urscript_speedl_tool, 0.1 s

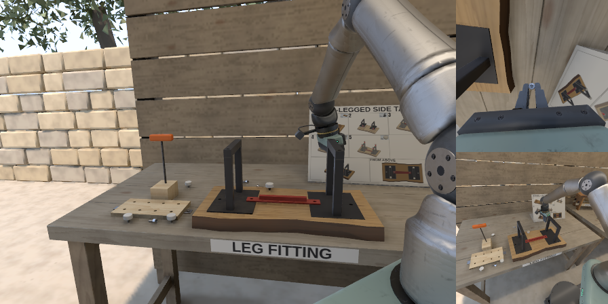R 339 277 893, 23 97 0, 1 0 100, 12. Camera 355, -1 22 98, 100 4 0

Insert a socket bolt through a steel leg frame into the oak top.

speedl(in_tool([-0.028, -0.193, -0.022, 0.00, 1.09, -0.13]), a=5)
rq_move(254)
